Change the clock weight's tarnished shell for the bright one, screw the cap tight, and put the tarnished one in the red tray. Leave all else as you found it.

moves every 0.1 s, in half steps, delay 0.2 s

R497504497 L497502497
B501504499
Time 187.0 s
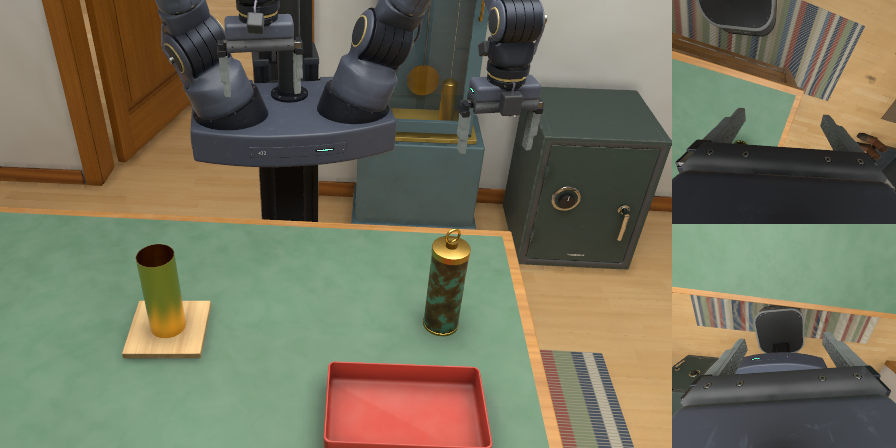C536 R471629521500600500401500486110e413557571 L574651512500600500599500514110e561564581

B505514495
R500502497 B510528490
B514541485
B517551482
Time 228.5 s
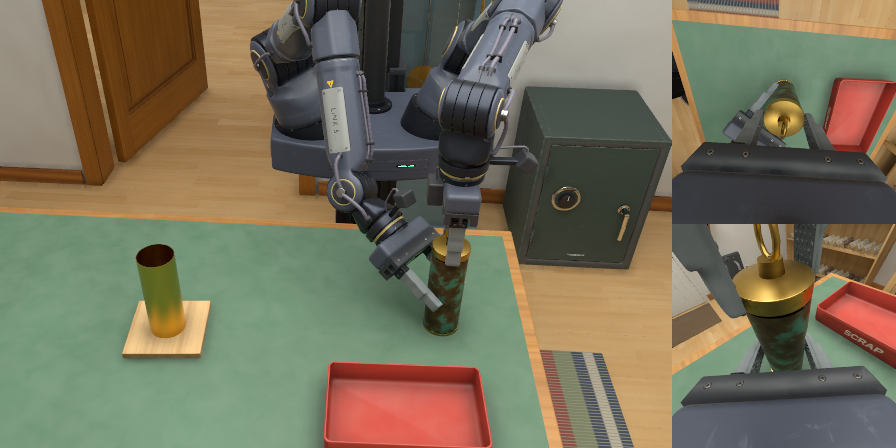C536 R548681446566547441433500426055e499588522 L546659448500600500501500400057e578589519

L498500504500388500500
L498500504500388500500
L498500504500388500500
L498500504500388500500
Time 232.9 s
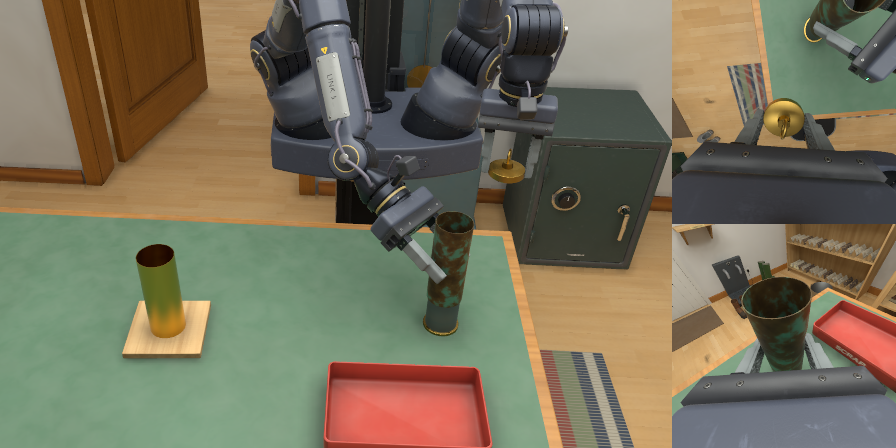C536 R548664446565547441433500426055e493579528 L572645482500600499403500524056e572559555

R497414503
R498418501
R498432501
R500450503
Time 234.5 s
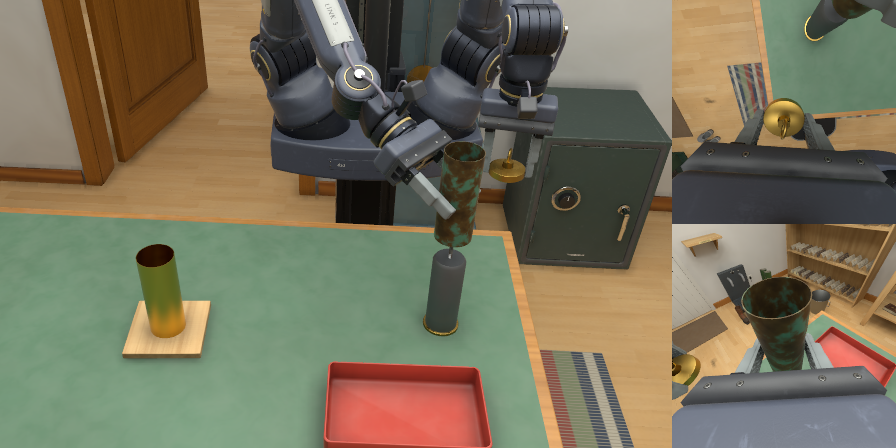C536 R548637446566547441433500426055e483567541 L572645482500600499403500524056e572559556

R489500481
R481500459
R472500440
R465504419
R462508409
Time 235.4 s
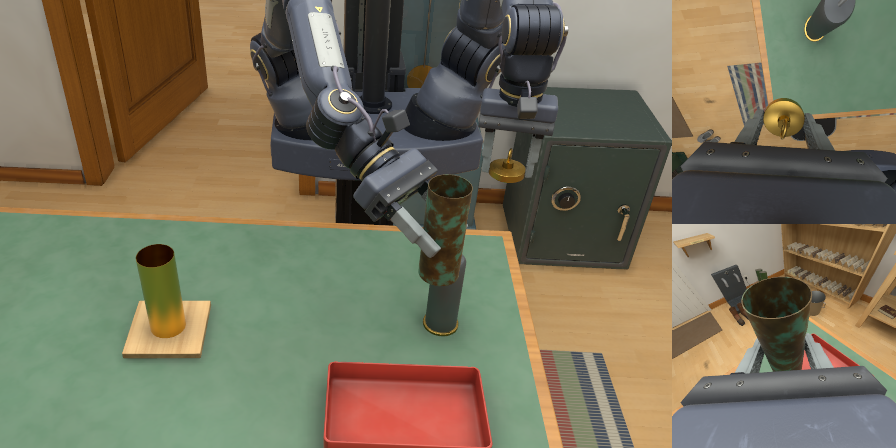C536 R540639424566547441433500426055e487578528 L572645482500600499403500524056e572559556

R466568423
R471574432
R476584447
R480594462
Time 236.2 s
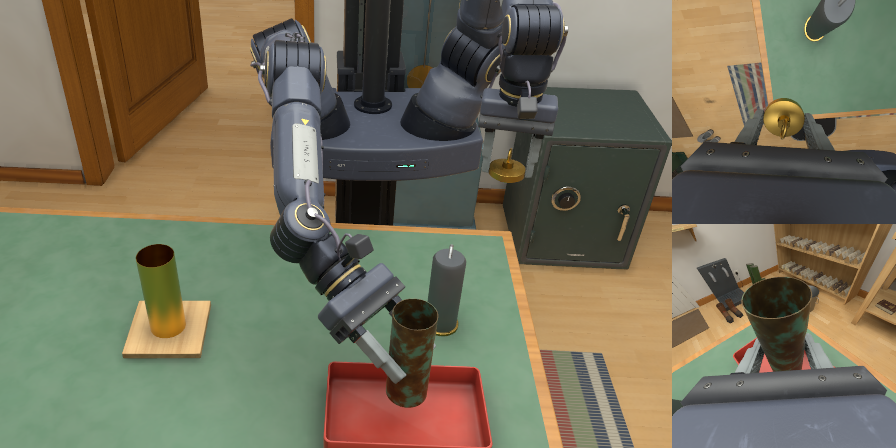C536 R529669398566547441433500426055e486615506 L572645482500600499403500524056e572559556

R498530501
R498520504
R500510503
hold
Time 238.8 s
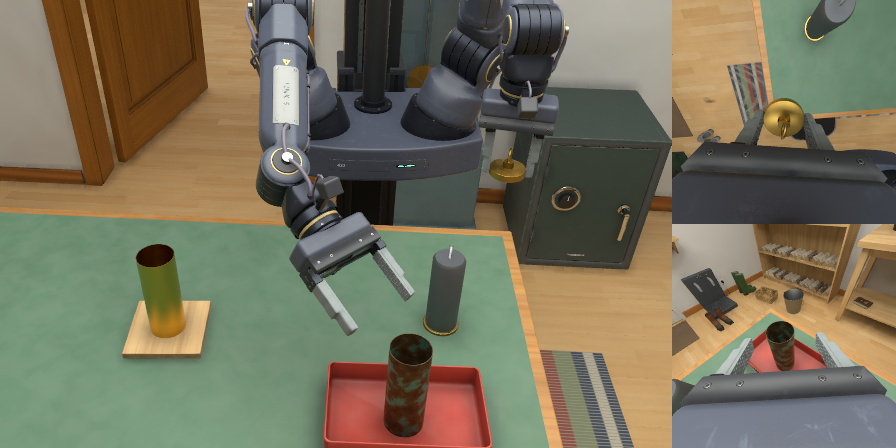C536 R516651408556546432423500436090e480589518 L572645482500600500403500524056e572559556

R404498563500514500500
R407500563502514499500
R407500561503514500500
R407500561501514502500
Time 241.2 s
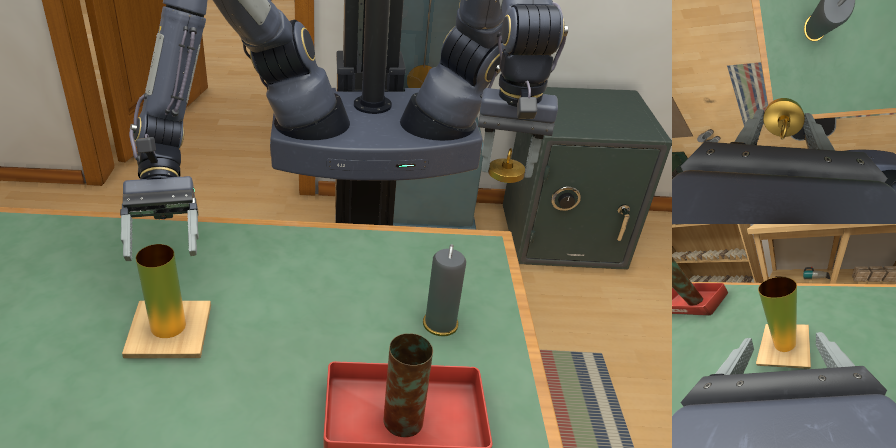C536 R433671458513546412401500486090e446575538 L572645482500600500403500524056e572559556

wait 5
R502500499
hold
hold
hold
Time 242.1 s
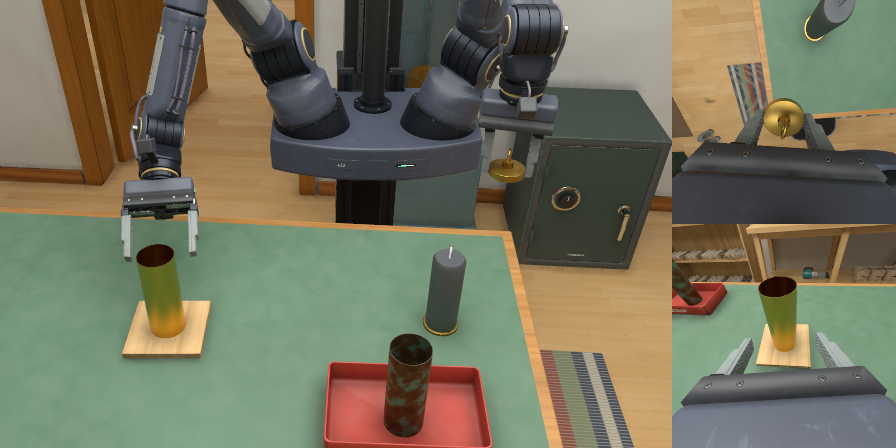C536 R434671458512547412401500486090e446575538 L572645482500600500403500524056e572559556

R502506493500500500485
R506512479
R511520457
R513528439
R512530437
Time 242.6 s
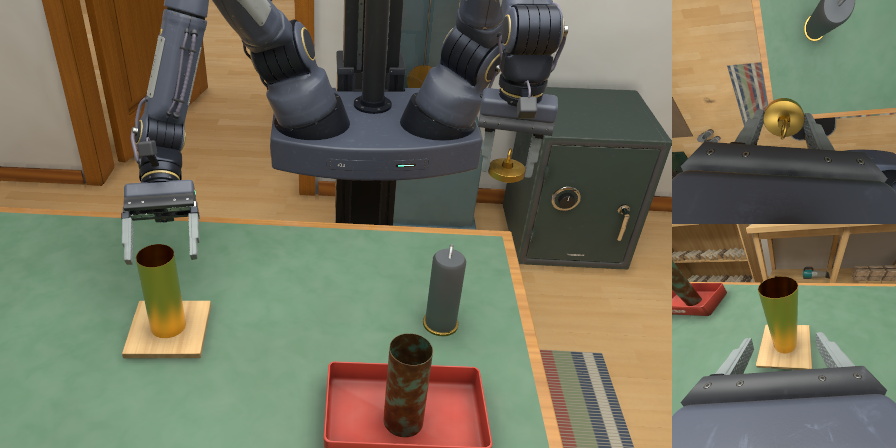C536 R434672456512547412401500486086e446576537 L572645482500600500403500524056e572559556

R509530445
R504520462e514522473
R503514476
R501506489
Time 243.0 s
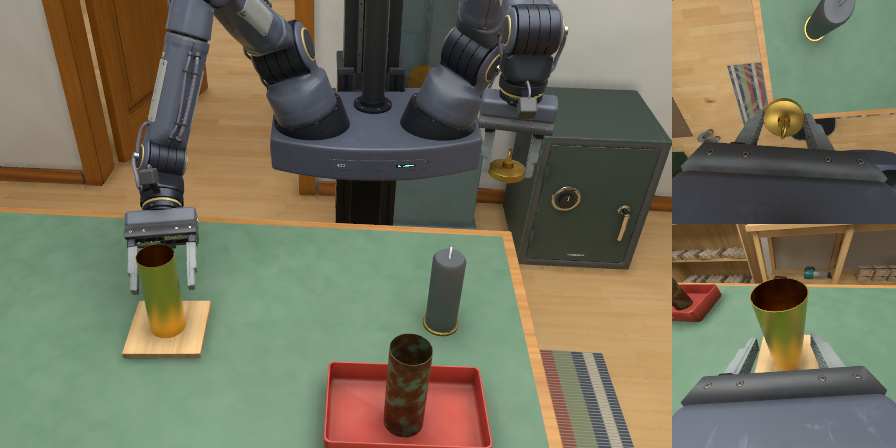C536 R436677444513547412401500486075e448583528 L572645482500600500403500524056e572559556

hold
hold
hold
R500500503500500500474
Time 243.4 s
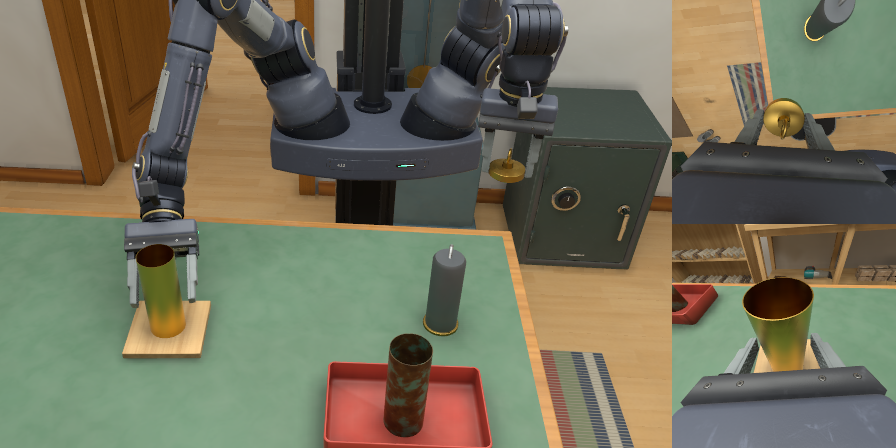C536 R437679440512547412401500486075e450585525 L572645482500600500403500524056e572559556

hold
hold
hold
hold
hold
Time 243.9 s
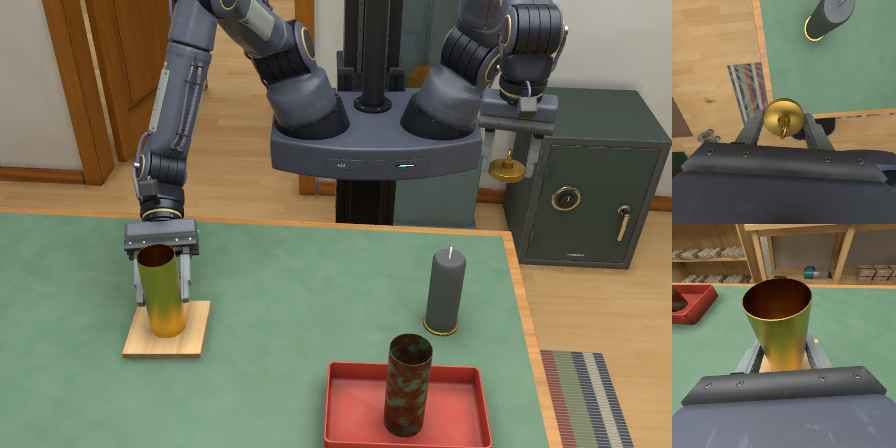C536 R437679440512547412401500486055e450585525 L572645482500600500403500524056e572559556

R498498501
R498490501
R501476502
R504460502
R508448504
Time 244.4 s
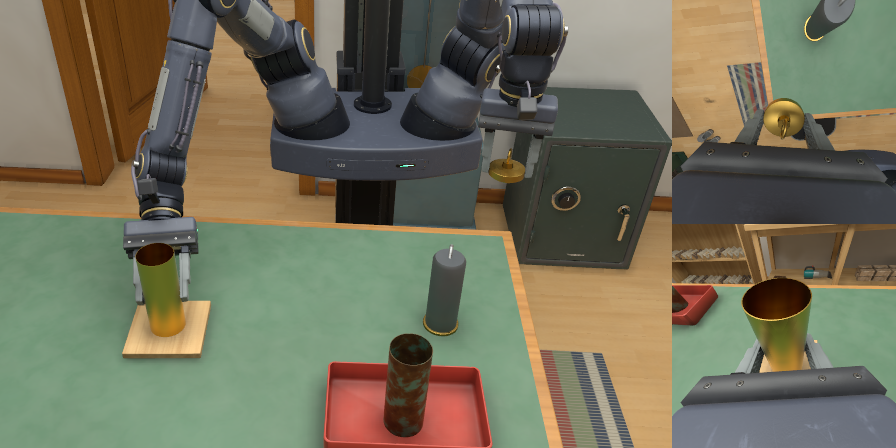C536 R437678440512547413401500486055e449584526 L572645482500600500403500524056e572559556

R513444502
R514452504
R510468502
R504482502
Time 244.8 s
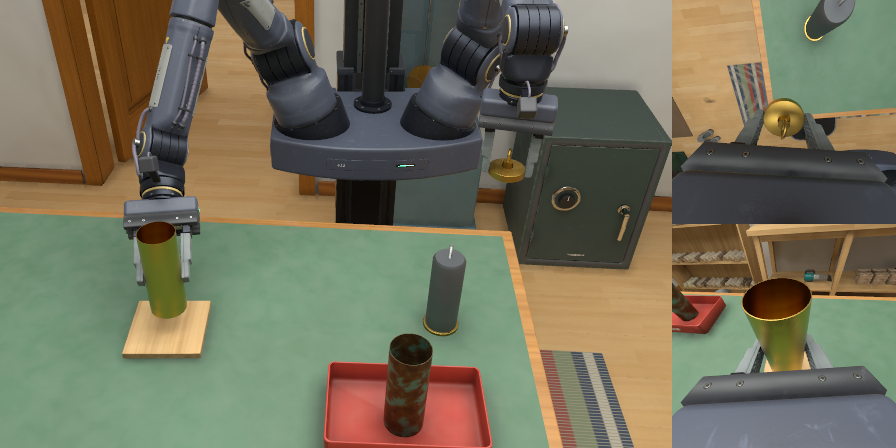C536 R439667440512547413401500486055e450578532 L572645482500600500403500524056e572559556

R501494502
hold
hold
hold
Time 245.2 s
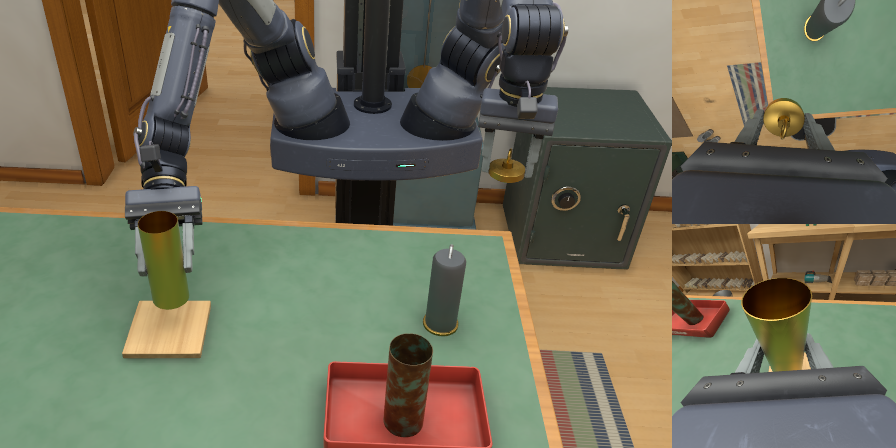C536 R440664440512547413401500486055e451575535 L572645482500600500403500524056e572559556

R510498502
R523494502500496500500
R546486505500492500500
R566478507500488500500
R587472507500484500500
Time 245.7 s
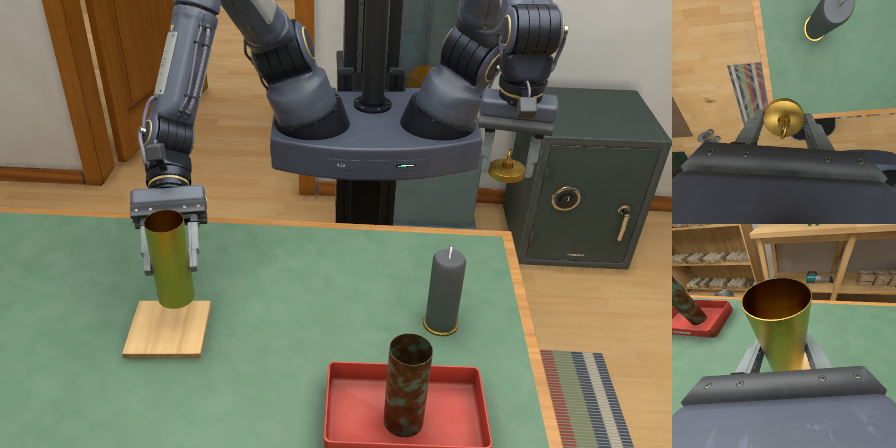C536 R443663440514547413401500485055e451574536 L572645482500600500403500524056e572559556

R597468506500480500500e524476522
R606468507500480500500
R606468507500480500500
R606468507499480498500
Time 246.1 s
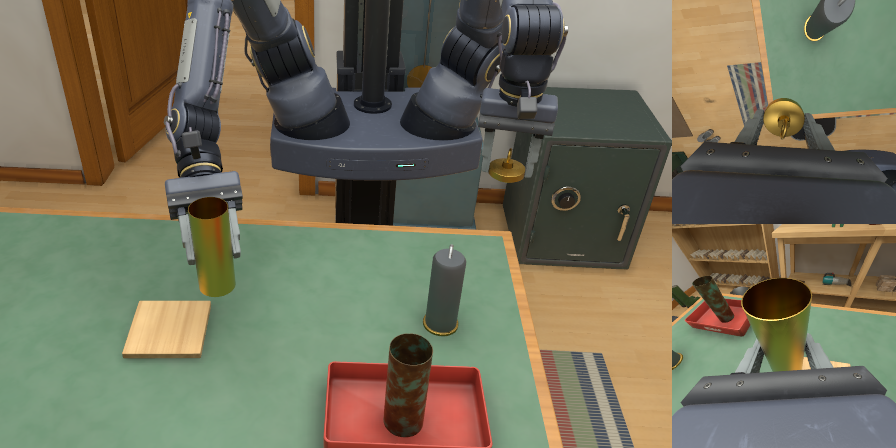C536 R461657441524547415404500473055e455570539 L572645482500600500403500524056e572559556

R601468508499480498500
R604466508500480500500
R604466508500480500500
R603466507499480498500
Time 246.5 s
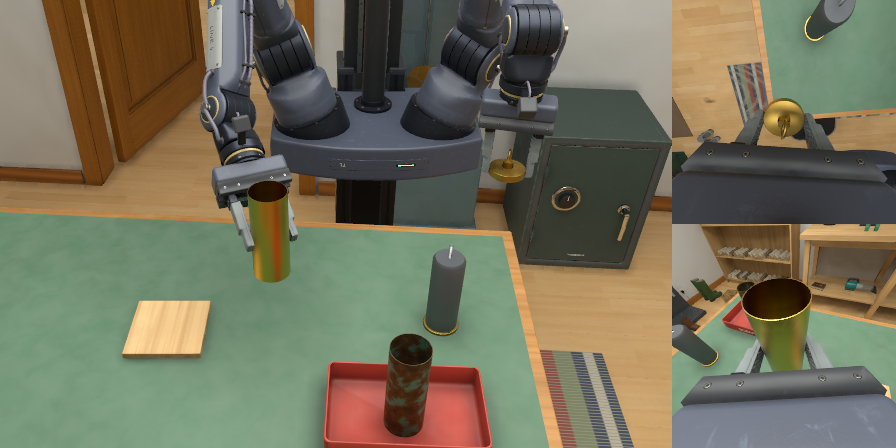C536 R483650442536547419408500460055e459567543 L572645482500600500403500524056e572559556

R604468508499480498500e519494507
R604468508500480500500
R601468508500480500500
R601472508499480498500
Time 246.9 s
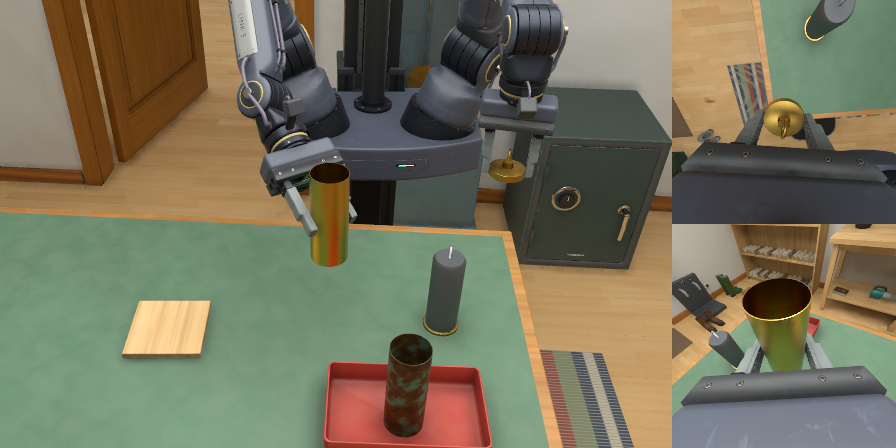C536 R505643443547547425415500447055e462565544 L572645482500600500403500524056e572559556

R606476510499480498500
R607482509500482500500
R607488509500482500500
R597498509500482500500
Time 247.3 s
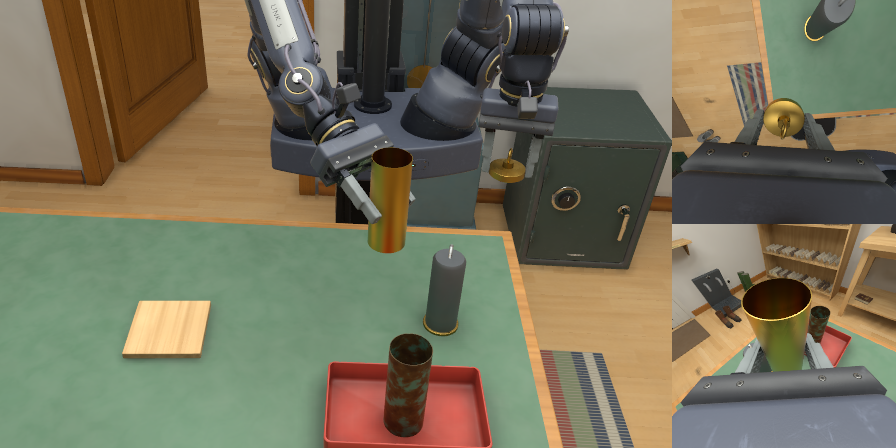C536 R529637444558547433424500435055e468566542 L572645482500600500403500524056e572559556

R582502509499484498500 L497500503
R556504507499490498500
R534502506499494498500
hold
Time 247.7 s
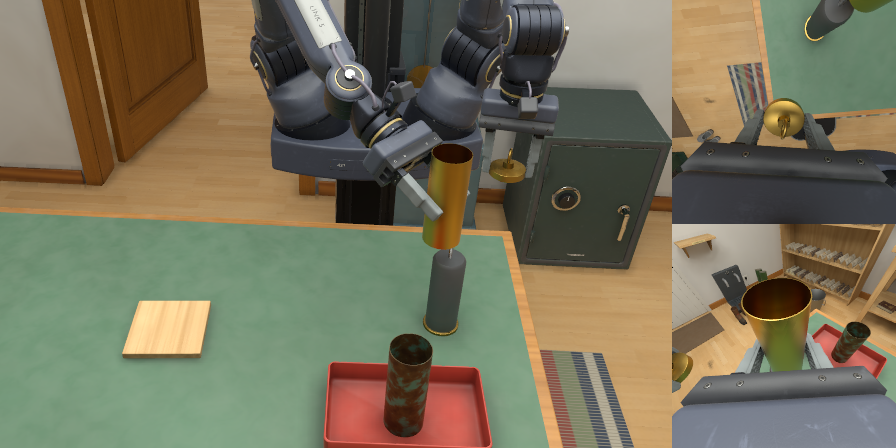C536 R546637445564547439431500427055e474568539 L572645482500600500403500524056e572559556

R501500504500498500500
hold
hold
R497510503
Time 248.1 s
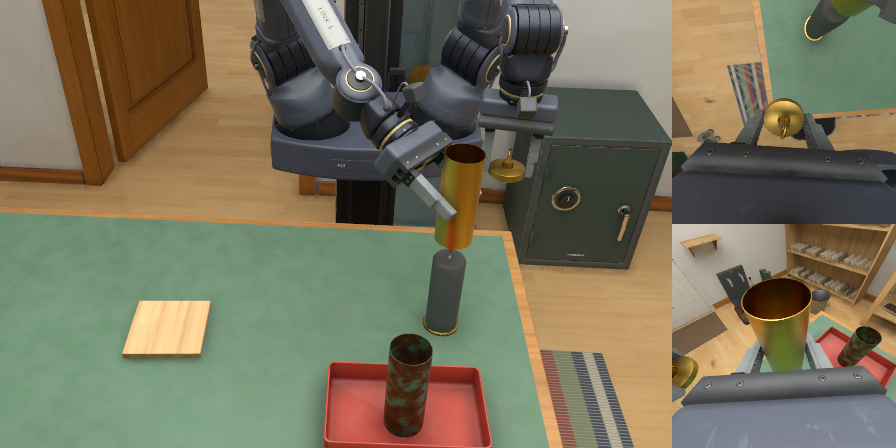C536 R549637446565547441433500426055e476569537 L572645482500600500403500524056e572559556

R498520504
R498530504
R498534504
R497536503
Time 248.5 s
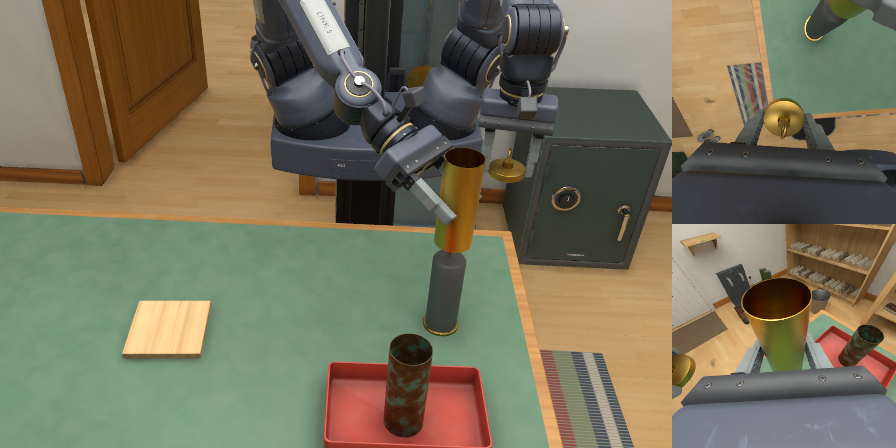C536 R549640446565547441433500426055e476569536 L572645482500600500403500524056e572559556

R498536504
R498540504
R498542504 L497500500
R498556504e534514484 L491500492
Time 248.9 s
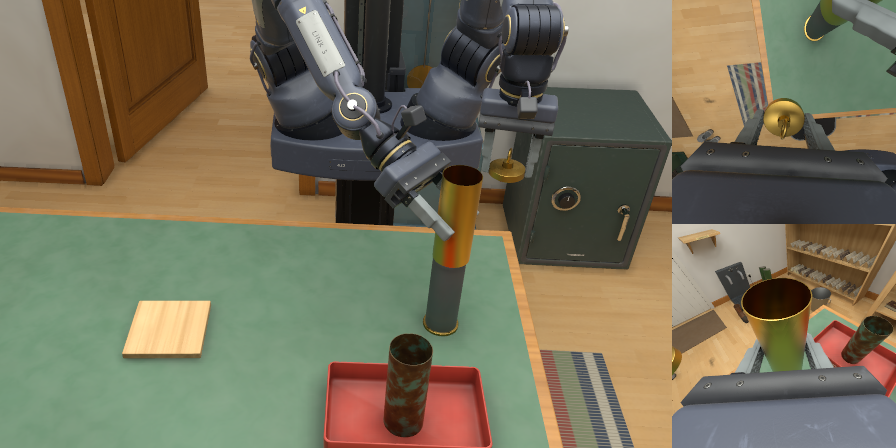C536 R549647446565547441433500426055e476572533 L572645482500600500403500524056e572559556

R498570501 L482500481
R498580501 L468500462
R498580501 L454500442
R498580501 L440500423
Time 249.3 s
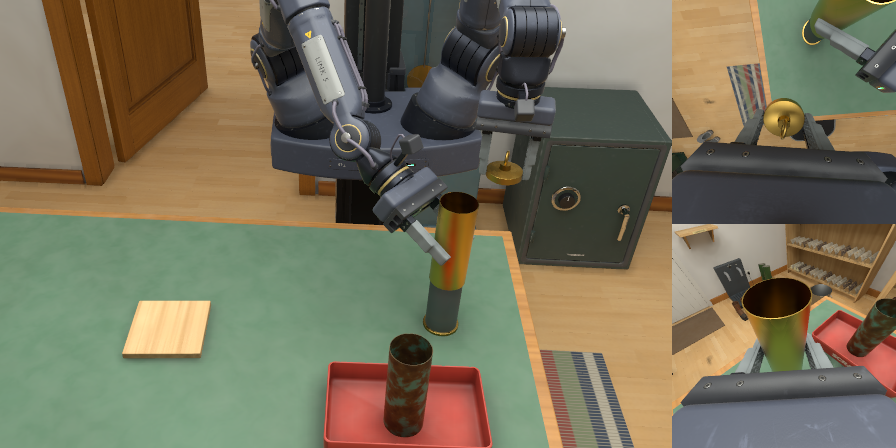C536 R549662446565547441433500426055e484578527 L569645478500600500403500525056e569561552

R498578501 L431500412
R498564501 L427502407
R498548501 L428504409
R498530501 L441522427
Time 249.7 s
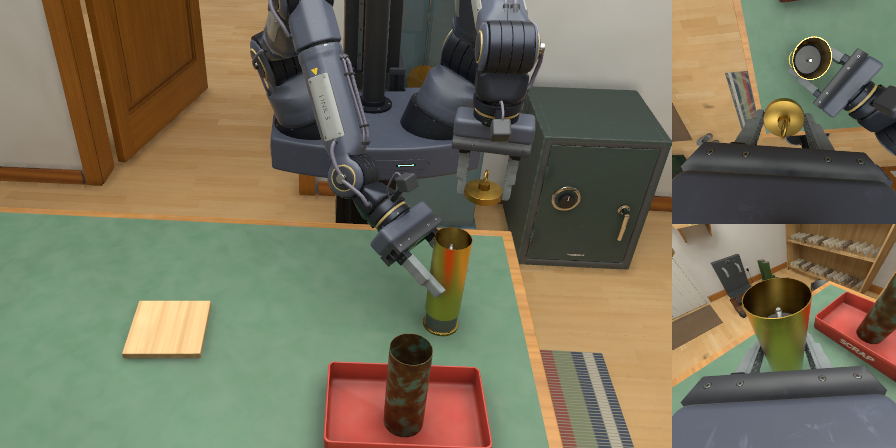C536 R549676446565547441433500426055e488584522 L557644463500600500403500525056e562568541

R500518500 L459540451
L476542475
R498506501 L491532492
L499518498
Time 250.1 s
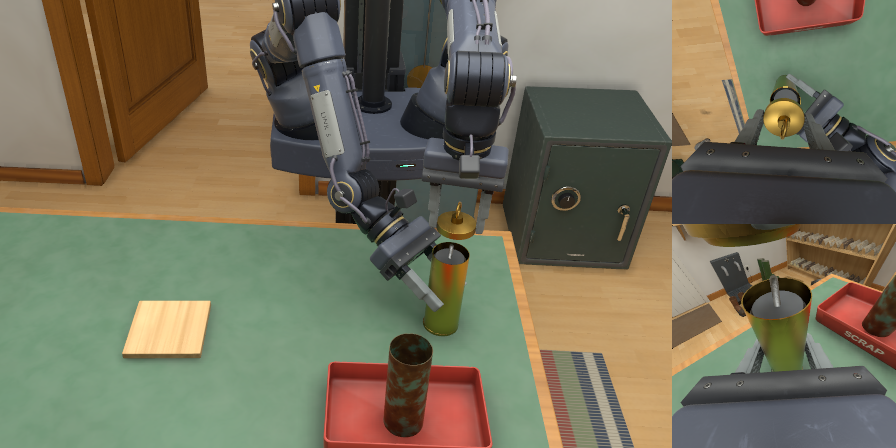C536 R549681446566546441433500426055e491589519 L547650449500600500403500525056e556582527

L500506503
hold
hold
L498500501
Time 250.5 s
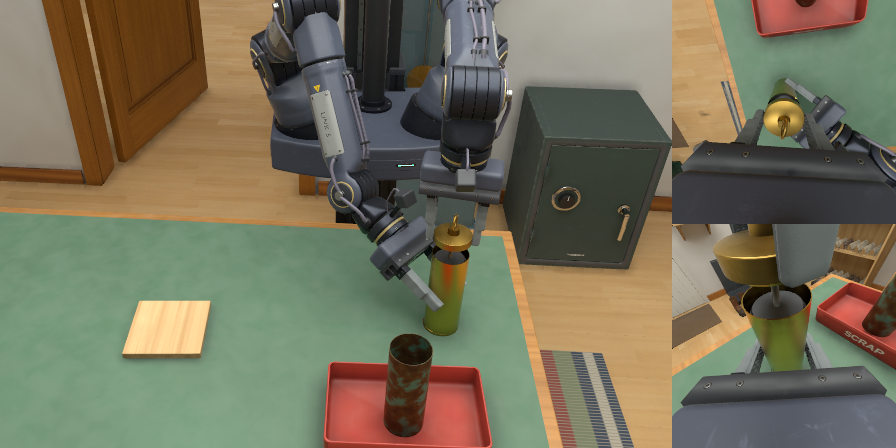C536 R549681446566546441433500426055e491589519 L546653448500600500403500524056e555584526

L498504501
L498508501
L498512501
L498512501
L500512503
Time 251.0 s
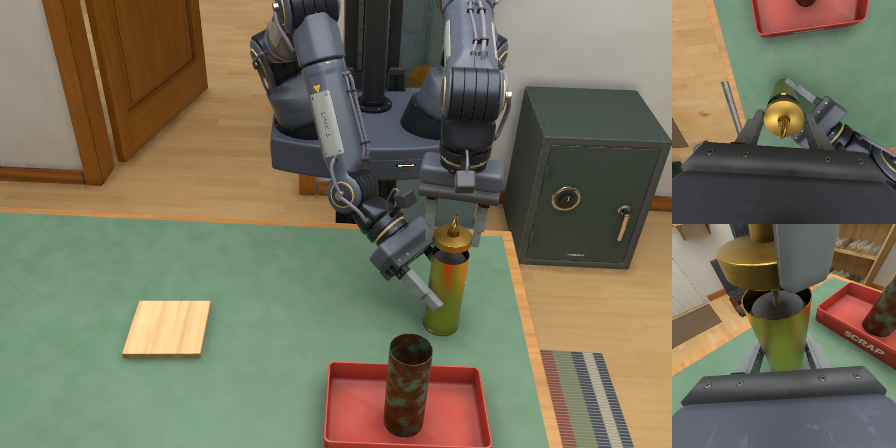C536 R549681446566546441433500426055e491589519 L546654448500600500403500524056e555584526

L500512503
L498512501
L498512501
L498510501
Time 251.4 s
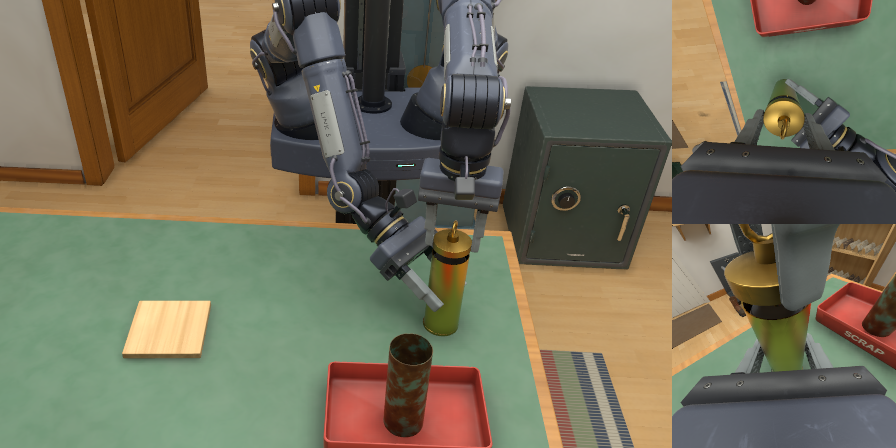C536 R549681446566546441433500426055e491589519 L546657448500600500403500524056e555585525

L498510501
L498506501
hold
hold
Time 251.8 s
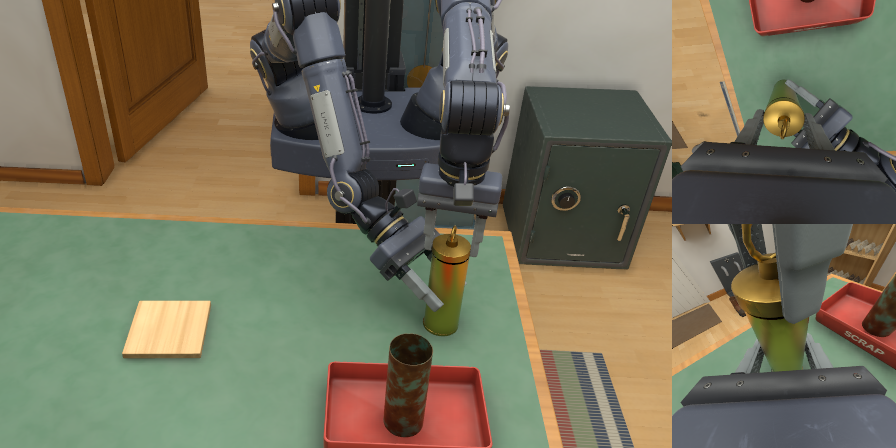C536 R549681446566546441433500426055e491589519 L546659448500600500403500524056e554586525

L498502501500546500500
L498502501500590500500
L498502501500612500500
L498504501500612500500
L498504501500612500500
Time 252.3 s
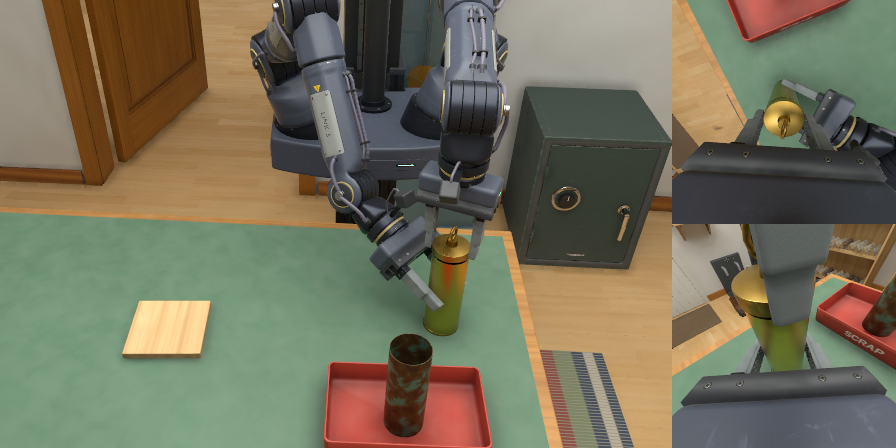C536 R549681446566546441433500426055e491589519 L546659448500600500415500553056e556585524

L498504501500616500500
L498504501500616500500
L498504501500614500500
L498504501500612500500
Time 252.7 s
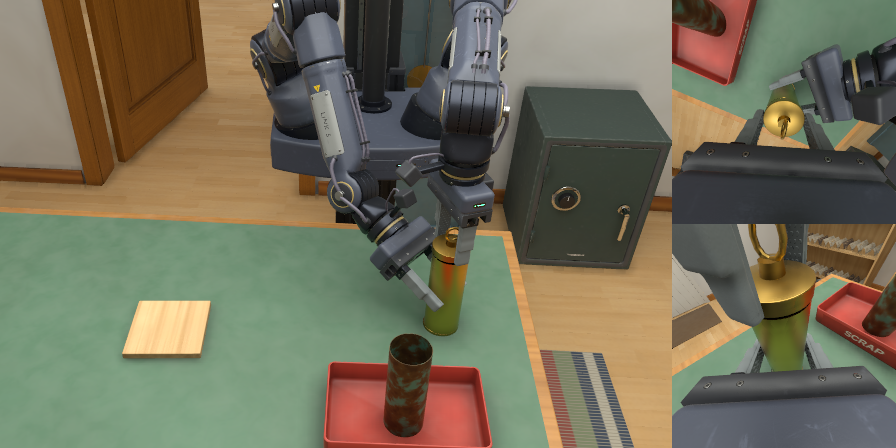C536 R549681446566546441433500426055e491589519 L546659448500600500490500599056e562585523

L498504501500616500500
L498504501500614500500
L498504501500612500500
L498504501500614500500
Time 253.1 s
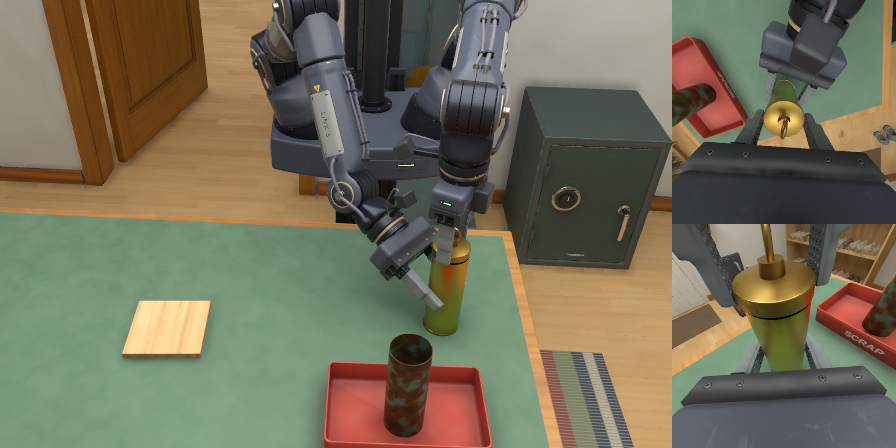C536 R549681446566546441433500426055e491589519 L546659448500600500557500582056e565585523

L498504501500612500500
L498504501500612500500
L498504501500612500500
L498504501500616500500
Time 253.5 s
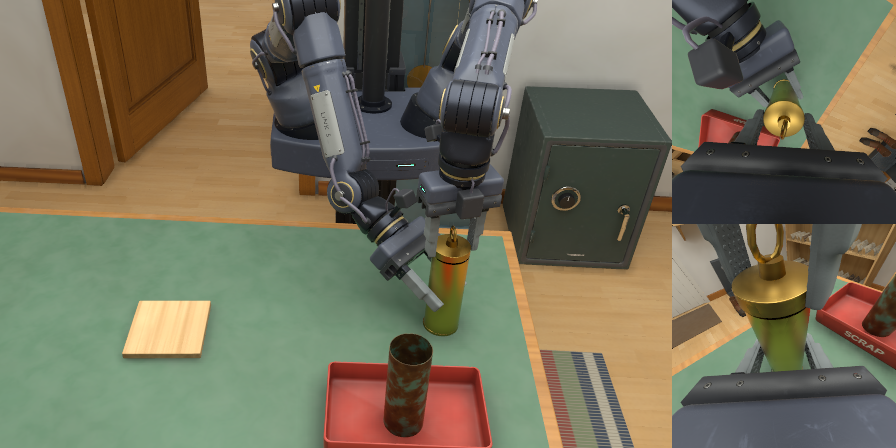C536 R549681446566546441433500426055e491589519 L546659448500600500600500506056e570586521

L498504501500614500500
L498504501500612500500
L498504501500614500500
L498504501499616498500
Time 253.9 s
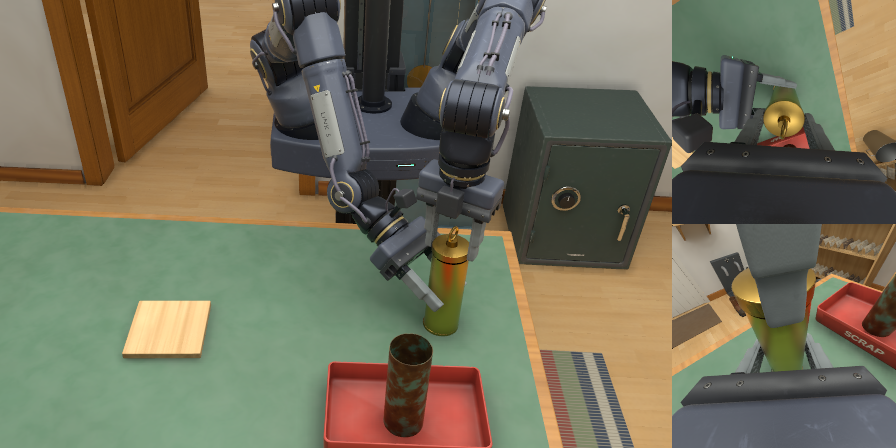C536 R549681446566546441433500426055e491589519 L546659448500600500579500439056e573587520

L498504501499614498500
L498504501500614500500
L498504501500612500500
L498504501500614500500
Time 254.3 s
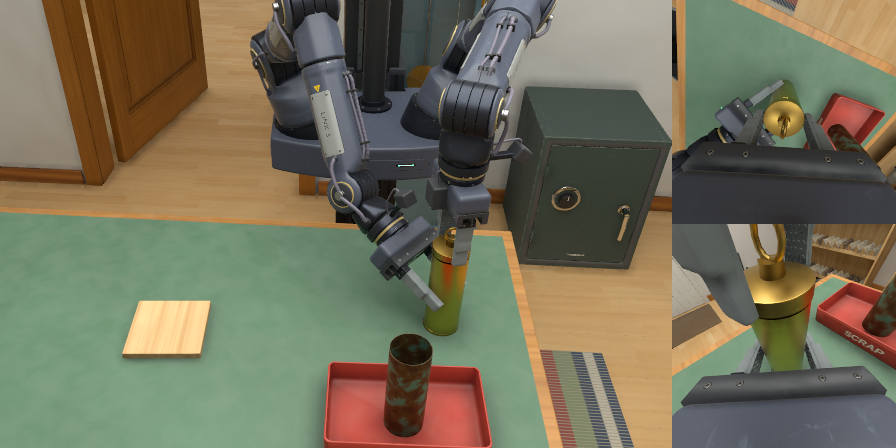C536 R549681446566546441433500426055e491589519 L546659448500600500510500401056e577588519

L498504501500614500500
L498504501500616500500
L498504501500614500500
L498504501500614500500
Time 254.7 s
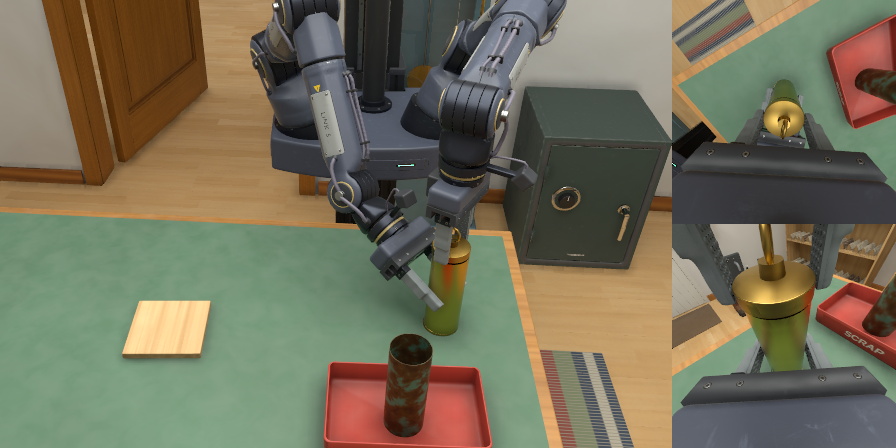C536 R549681446566546441433500426055e491589519 L546659448500600500435500424056e580590518

L498504501500608500500
L498504501500580500500
L498504501498548501500
L498504501498528501500
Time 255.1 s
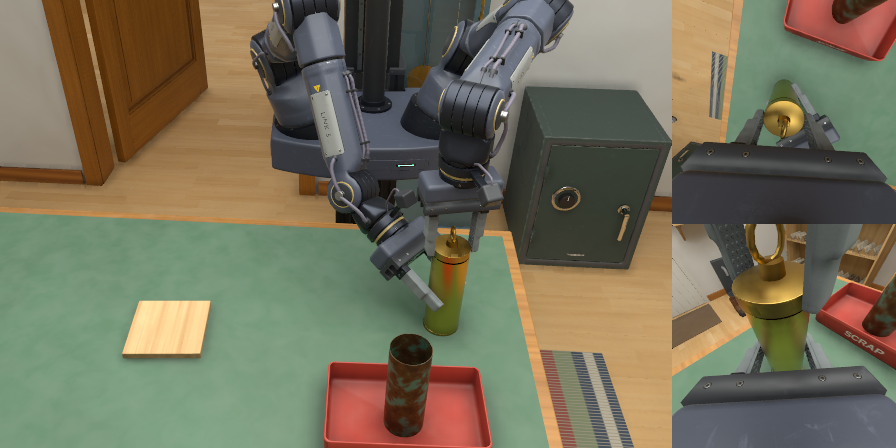C536 R549681446566546441433500426055e491589519 L546659448500600500400500493056e583592517

L498504501500524500500
L498504501500526500500
L498504501500526500500
L498504501500526500500e507508496
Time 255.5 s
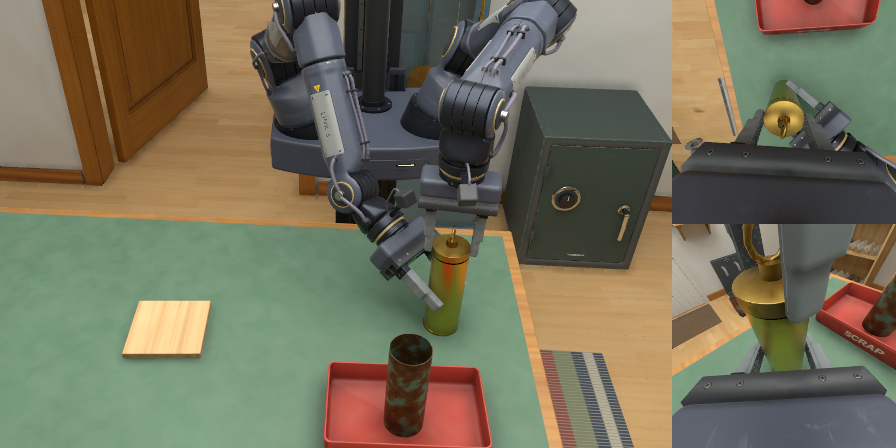C536 R549681446566546441433500426055e491589519 L546659448500600500402500521056e584593517

L497506503500526500500e525530486
Re510498505 L498504501500522500500e537548479
L498504501500512500500
hold
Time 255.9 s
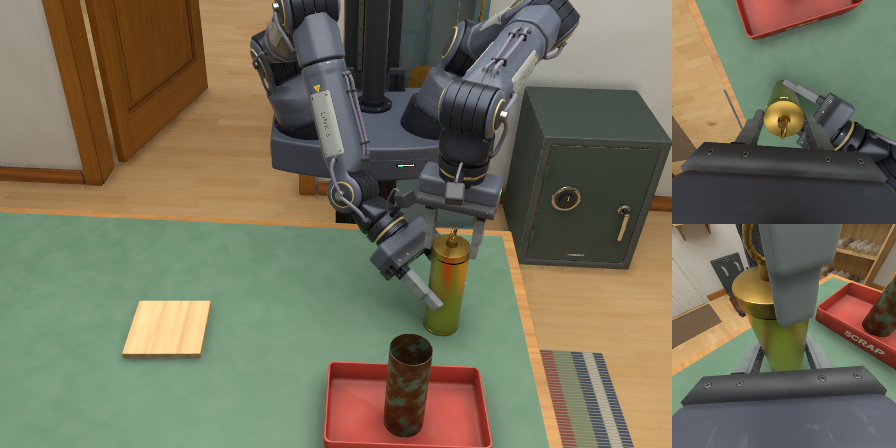C536 R549681446566546441433500426055e491589519 L546659448500600500408500539056e586595515

hold
L498500501
L498500501500500500500
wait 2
L498500501500500500510
hold
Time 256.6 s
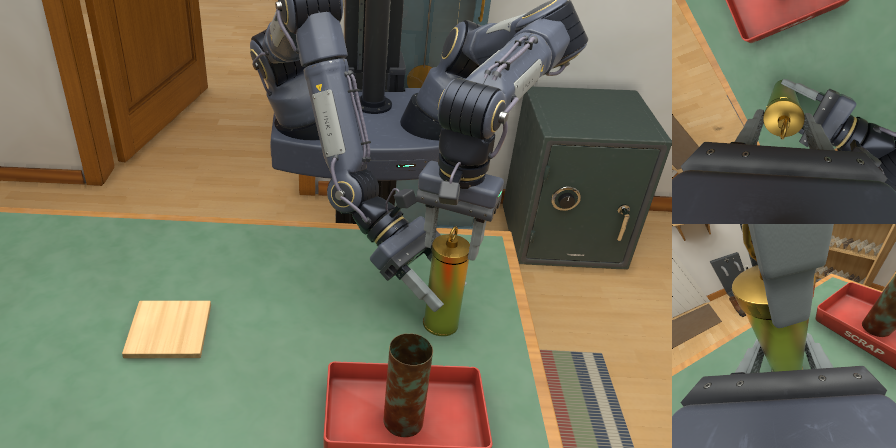C536 R549681446566546441433500426055e492589520 L546659448500600500410500545056e589600514

hold
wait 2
L497502503
L497502503500492500500
L497504503500454500500
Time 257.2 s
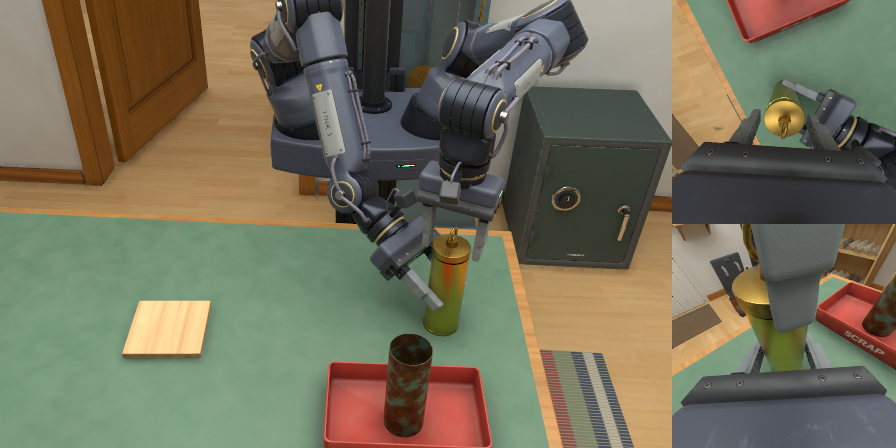C536 R549681446566546441433500426055e492589520 L546659448500600500410500544066e589600514

L498504501500414500500
L498504501500390500500
L500502503500386500500
L500500503500386500500
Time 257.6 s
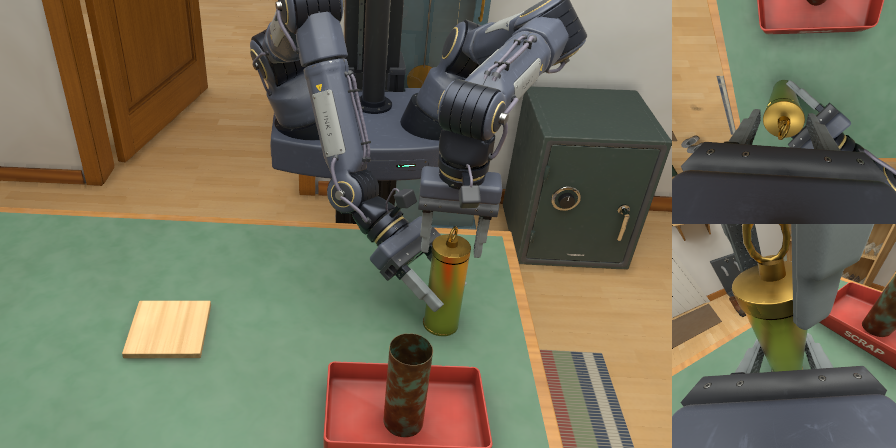C536 R549681446566546441433500426055e492589520 L546659448500600500400500506066e588599514

L498500501500384500500e493490504
L498500501500386500500
L498502501500386500500
L498500501500386500500
